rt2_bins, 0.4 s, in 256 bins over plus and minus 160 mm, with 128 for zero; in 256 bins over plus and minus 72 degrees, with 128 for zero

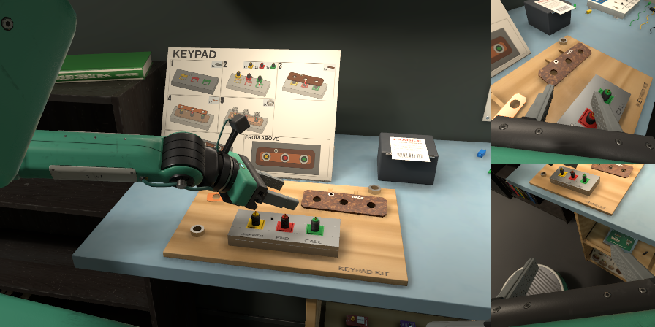R 375 -320 184, 49 54 -68, 72 -69 -4, 110. L 696 -44 86, 53 -68 -51, -81 -58 -6, 57. Camera 0 -205 523, 84 28 -46, 30 -95 -3

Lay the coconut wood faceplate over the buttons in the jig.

0 128 128 128 128 128 128 0 159 97 129 131 123 104 123
